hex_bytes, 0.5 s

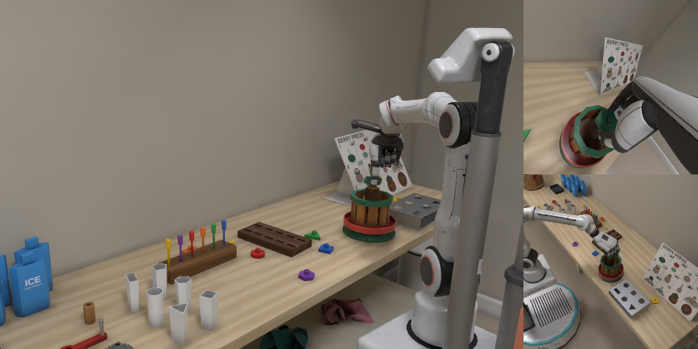R 393 529 1735, -7 100 4, 20 -3 98, 32, tips 21 30 176, 22 101 178, 9 64 89, -14 60 79, -31 59 73. Base. Camera 734, 1 29 96, 100 -2 0

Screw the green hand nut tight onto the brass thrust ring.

7F87F08087C27E5C17E1980E80180B80080080080080080080480D7FF800800800800800800
